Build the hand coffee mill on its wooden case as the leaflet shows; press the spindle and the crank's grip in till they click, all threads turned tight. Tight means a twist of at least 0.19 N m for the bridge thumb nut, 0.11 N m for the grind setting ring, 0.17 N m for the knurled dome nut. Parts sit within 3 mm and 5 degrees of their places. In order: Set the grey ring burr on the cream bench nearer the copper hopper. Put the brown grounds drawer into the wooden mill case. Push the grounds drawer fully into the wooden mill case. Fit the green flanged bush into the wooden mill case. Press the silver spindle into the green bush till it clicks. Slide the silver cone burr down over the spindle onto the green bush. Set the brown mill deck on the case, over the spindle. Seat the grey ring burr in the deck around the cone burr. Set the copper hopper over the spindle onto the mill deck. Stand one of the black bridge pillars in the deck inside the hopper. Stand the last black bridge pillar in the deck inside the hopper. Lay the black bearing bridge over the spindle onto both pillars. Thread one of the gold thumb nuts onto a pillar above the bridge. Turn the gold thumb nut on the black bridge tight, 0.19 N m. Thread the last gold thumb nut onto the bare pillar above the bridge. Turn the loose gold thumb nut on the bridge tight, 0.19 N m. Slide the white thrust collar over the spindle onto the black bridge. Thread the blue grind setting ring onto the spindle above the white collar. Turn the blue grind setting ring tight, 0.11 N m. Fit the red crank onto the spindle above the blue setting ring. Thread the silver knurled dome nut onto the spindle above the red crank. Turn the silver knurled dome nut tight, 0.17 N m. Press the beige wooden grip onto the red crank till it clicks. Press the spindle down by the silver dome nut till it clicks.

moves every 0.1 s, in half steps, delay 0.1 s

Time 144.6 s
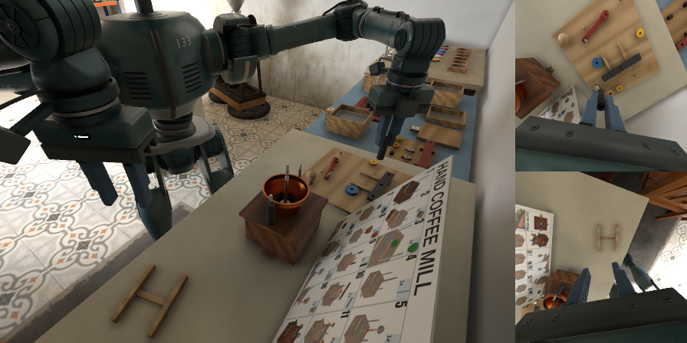C538 R451560313500600500401500511040e379521328 L560573372501600500600499492014e559525447

L402470470501546502500e490472465
L399476470501544502500e487468462
L399482470498542501500
L400486469498540501500
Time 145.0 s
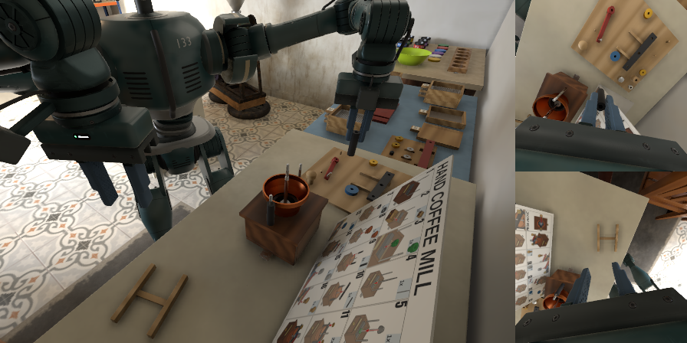C538 R451559313500600500401500510040e379521329 L542568367501600500593499464014e556519439

L402498470501536502500
L407504471501530502500
L425510478500518500500e482486456
L447510485498508501500e486488471
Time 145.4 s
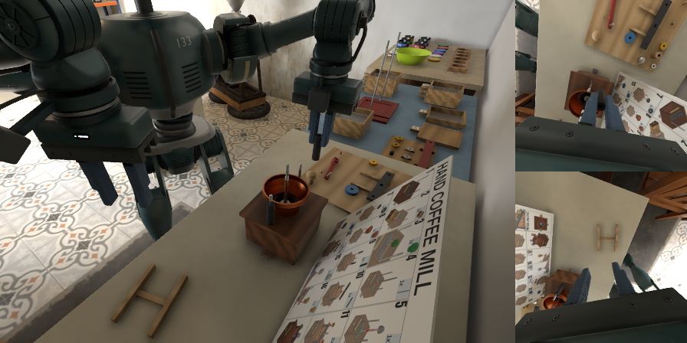C538 R451560313500600500401500511040e379521328 L522568361501600501582500443014e553516428

L471508491
L489504495
hold
hold
